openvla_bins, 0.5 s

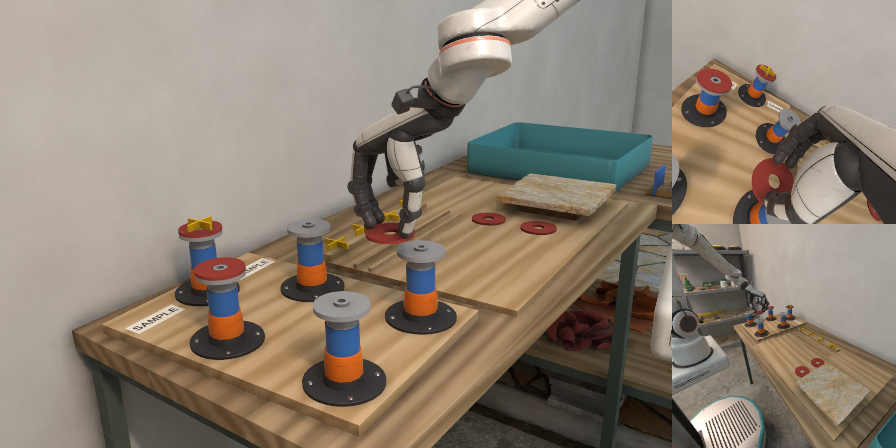R 79 -8 1007, 4 94 35, -65 -24 72, 44, tips 22 33 177, 34 95 178, 9 102 178, -15 60 80, -31 60 72. Base. Camera 1355, -4 -94 -34

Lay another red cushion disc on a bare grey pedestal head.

87 160 47 127 92 115 55 128 128 128 128 128 128 128 128 128 128 128 128 128 128 128 128 128 128
